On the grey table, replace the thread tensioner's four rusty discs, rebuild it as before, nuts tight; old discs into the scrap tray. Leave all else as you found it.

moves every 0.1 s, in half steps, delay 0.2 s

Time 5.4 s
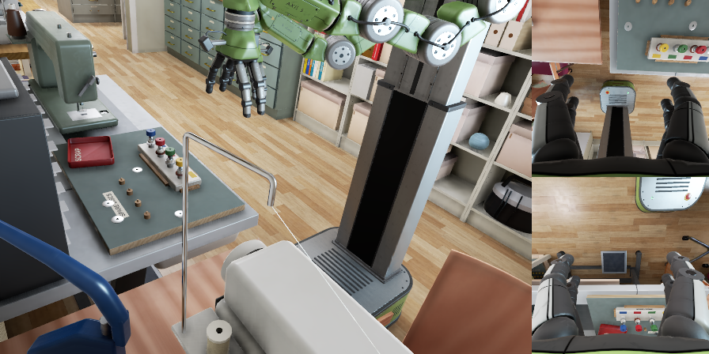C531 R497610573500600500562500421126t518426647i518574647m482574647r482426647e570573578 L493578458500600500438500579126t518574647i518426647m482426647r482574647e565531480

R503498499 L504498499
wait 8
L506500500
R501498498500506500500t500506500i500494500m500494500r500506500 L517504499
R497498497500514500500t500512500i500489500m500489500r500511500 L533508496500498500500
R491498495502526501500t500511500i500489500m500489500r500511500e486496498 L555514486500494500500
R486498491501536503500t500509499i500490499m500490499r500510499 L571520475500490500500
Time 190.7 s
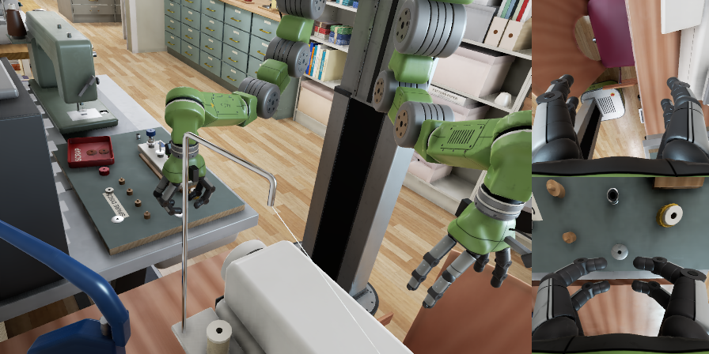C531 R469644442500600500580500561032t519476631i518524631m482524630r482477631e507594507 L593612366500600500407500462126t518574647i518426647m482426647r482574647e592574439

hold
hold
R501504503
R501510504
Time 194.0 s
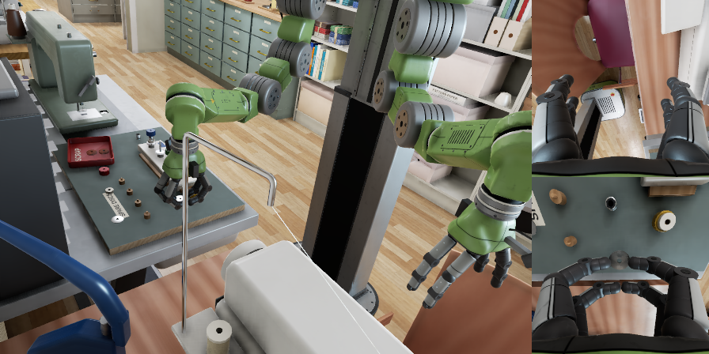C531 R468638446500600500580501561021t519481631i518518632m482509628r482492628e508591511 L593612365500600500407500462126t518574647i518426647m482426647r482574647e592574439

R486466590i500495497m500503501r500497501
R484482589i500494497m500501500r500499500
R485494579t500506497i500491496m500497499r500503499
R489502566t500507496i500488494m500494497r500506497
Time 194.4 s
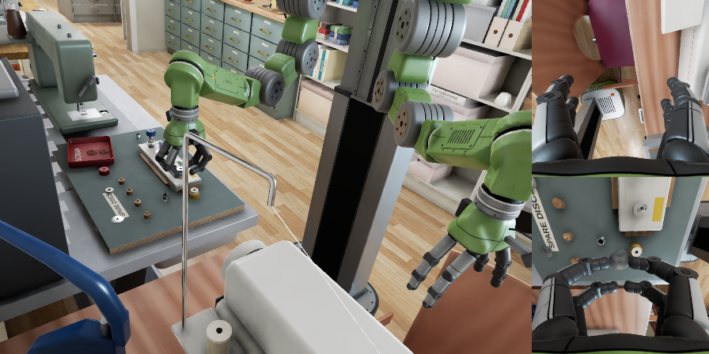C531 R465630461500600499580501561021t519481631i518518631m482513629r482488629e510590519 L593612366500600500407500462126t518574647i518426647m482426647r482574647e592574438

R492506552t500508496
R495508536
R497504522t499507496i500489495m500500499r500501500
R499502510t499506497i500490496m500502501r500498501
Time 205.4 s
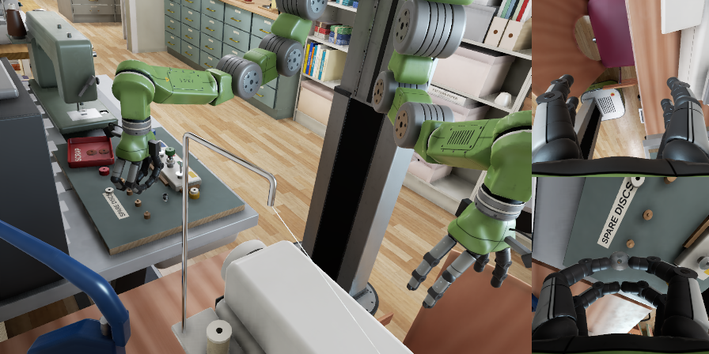C531 R443633446499600499542501591021t518481632i518518632m482508628r482491628e494580504 L593612366500600500407500462126t518574647i518426647m482426647r482574647e592574438

R549494577503528497500t500503498r500498501
R544500571503530497500t500504498i500494497m500501500
R539504563503530499500t500505497i500491496m500498499r500502499
R533506555503528499500t500507497i500489495m500495498r500505498
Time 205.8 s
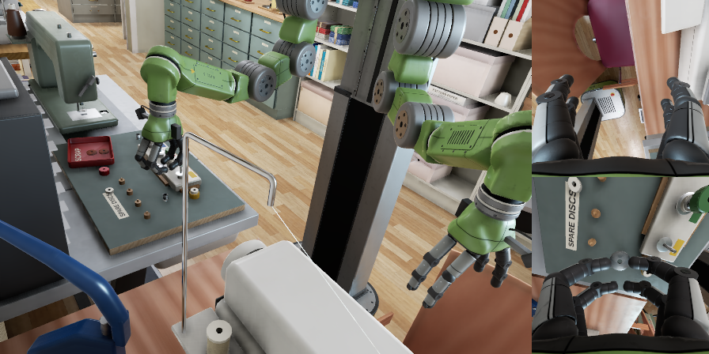C531 R454630462499600499560502580021t518482631i518518632m482512629r482488629e505586518 L593612366500600500407500462126t518574647i518426647m482426647r482574647e592575438

R526506544501528498500t500508496i500488494m500494497r500506497
R517506531501522498500m500496498r500504498
R510506520503512499500t500507497i500490495m500499500r500500499
R506502513t500505497i500491496m500502501r500498501
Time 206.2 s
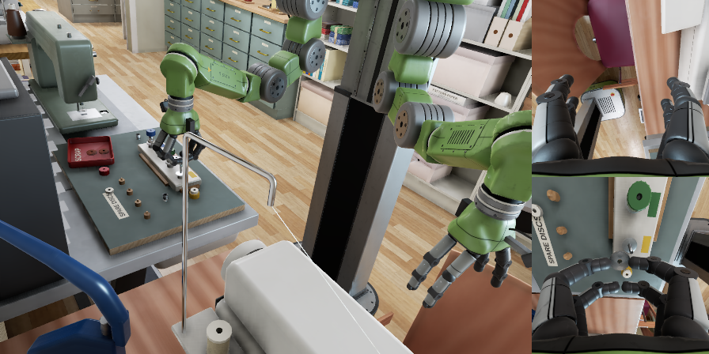C531 R461631474499600499577501563021t518482631i518518632m482507627r482493627e513590529 L593612366500600500407500462126t518574647i518426647m482426647r482574647e592575438

Rt500505498i500493497m500503502r500496502
R501500503t500504498m500504502
Ri500494498r500497502
Rt500503498i500495498m500503501r500497501
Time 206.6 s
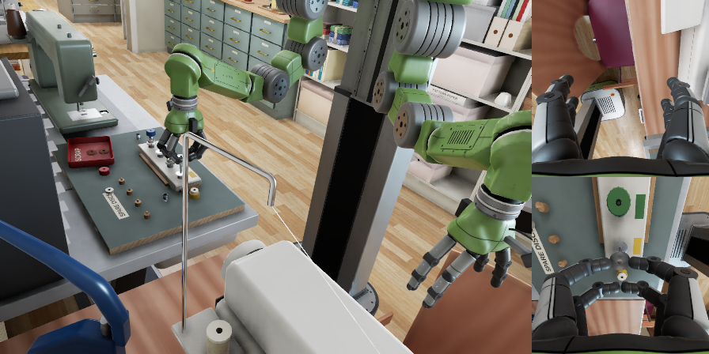C531 R462631476500600500579500561021t518482631i518518632m482508628r482491628e514590529 L593612365500600500407500462126t518574647i518426647m482426647r482574647e592575438

R499504502
R499508502
R501508503t501505498i500492496m500498499r500502499
R501508503t501507497i500489495m500495498r500506498
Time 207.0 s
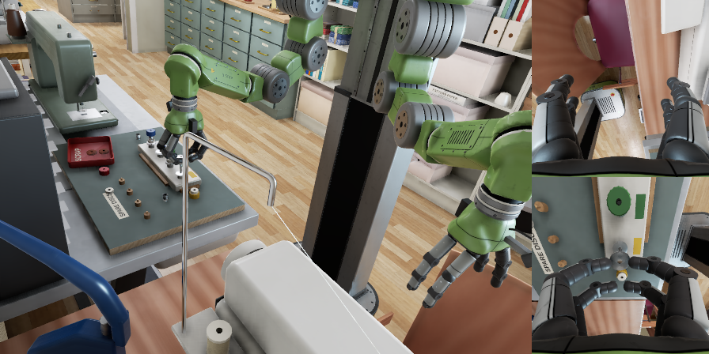C531 R462632476500600500579500561021t518482631i518518632m482512629r482487630e514591529 L593612366500600500407500462126t518574647i518426647m482426647r482574647e592575438

R501510504t500508496i500487494m500493497r500507497
R499510504i500488494m500495498
R499510502t500506497i500490495m500499500r500500499
R500510500t500505497i500491496m500503501r500498501
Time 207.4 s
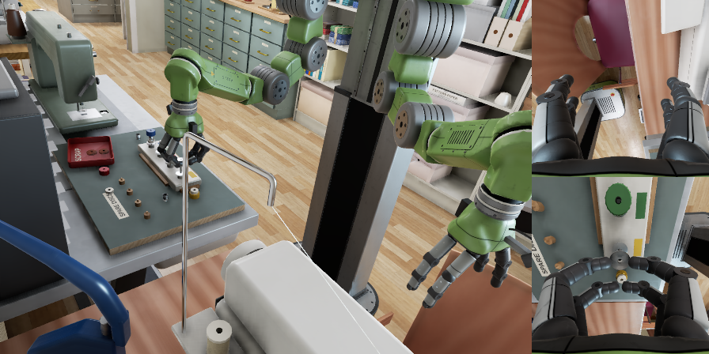C531 R463634476500600500579500561021t519482632i518518632m482508628r482492628e514592530 L593612366500600500407500462126t518574647i518426647m482426647r482574647e592575438

R501510503i500493497m500504502r500497502
R501508503t500504498r500497502
R501510503t500503498i500494497m500503501r500497501
R499510502i500495497r500497501
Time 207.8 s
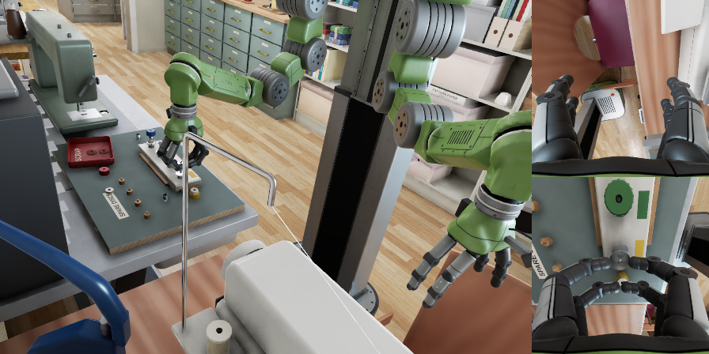C531 R462636476500600500579500561021t518482631i518518632m482509628r482491628e514593530 L593612365500600500407500462126t518574647i518426647m482426647r482574647e592575438

R499510502m500502501
R501510503
R501510503t500505498i500492496m500498499r500502499
R499510502t500507497i500489495m500495498r500505498
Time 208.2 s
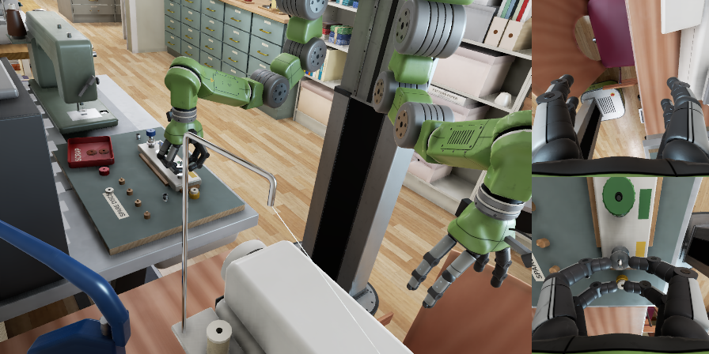C531 R462639476500600500579500561021t518482631i518518632m482512629r482488629e514595530 L593612366500600500407500462126t518574647i518426647m482426647r482574647e592575438

R499510502i500488494m500494497r500506497
R501510503m500496498r500504498
R501510503t500506497i500490496m500500499r500500499
R499510502t500505497i500492496m500503501r500497501
